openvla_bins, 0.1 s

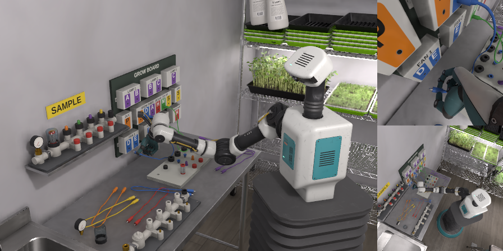R -234 140 1854, -60 80 6, 15 4 99, 1, tips 18 34 107, 23 55 108, 7 45 63, -10 43 56, -22 41 51. Base. Camera 975, 0 -92 -40

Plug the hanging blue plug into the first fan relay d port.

128 127 129 125 138 131 1 128 128 128 128 128 128 128 128 128 128 128 128 128 128 128 128 128 128
